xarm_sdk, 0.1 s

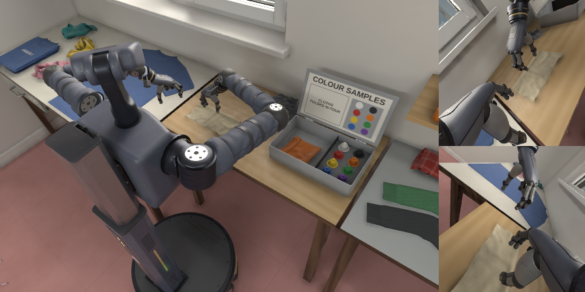R 501 114 78, -2 1 -100, 6 100 1, 59, tips 15 10 124, 24 83 125, 6 84 125, -10 40 66, -21 39 59. L 424 290 114, 0 -1 -100, -88 48 0, 80, tips 14 1 124, 24 -94 126, 7 -94 125, -10 -40 66, -21 -39 60. Base. Camera -259 -649 1006, 47 47 -75, 61 -79 -11
right.set_servo_cartesian([501.1, 113.7, 77.9, 179.7, -1.2, 176.4])
right.set_gripper_position(521)
right.move_thumb(14.7, 9.7, 124.3)
right.move_index(23.8, 83.4, 125.3)
right.move_middle(6.4, 83.7, 125.3)
right.move_ring(-9.8, 40.4, 66.1)
right.move_little(-21.0, 39.3, 59.4)
left.set_servo_cartesian([424.3, 289.8, 114.1, -179.9, -0.5, -118.8])
left.set_gripper_position(707)
left.move_thumb(14.5, 1.2, 124.4)
left.move_index(24.0, -93.7, 125.5)
left.move_middle(6.7, -93.7, 125.1)
left.move_ring(-9.9, -40.1, 65.8)
left.move_little(-21.4, -39.0, 59.6)
base.move(0.0, 0.0, 0.0)

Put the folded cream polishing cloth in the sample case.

right.set_servo_cartesian([500.3, 114.0, 65.7, 179.7, -1.1, 176.4])
right.set_gripper_position(509)
right.move_thumb(14.7, 9.8, 124.3)
right.move_index(23.9, 83.1, 125.3)
right.move_middle(6.4, 82.9, 125.3)
right.move_ring(-9.8, 40.3, 65.4)
right.move_little(-21.7, 39.3, 59.6)
left.set_servo_cartesian([424.0, 289.8, 114.4, -179.9, -0.5, -118.8])
left.set_gripper_position(708)
left.move_thumb(14.6, 0.6, 124.4)
left.move_index(24.0, -93.4, 125.5)
left.move_middle(6.6, -93.4, 125.1)
left.move_ring(-10.0, -40.1, 65.0)
left.move_little(-21.0, -39.1, 58.9)
